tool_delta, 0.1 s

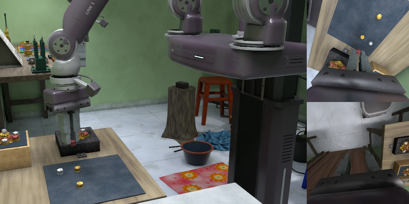R -254 187 1175, -1 100 0, 40 0 -92, 45. L -200 305 773, 1 100 0, -73 1 -69, 13. Base. Camera 1180, 0 27 96, 100 0 0

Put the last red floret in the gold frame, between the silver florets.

R500500500 L452471496501499510499 B500500500
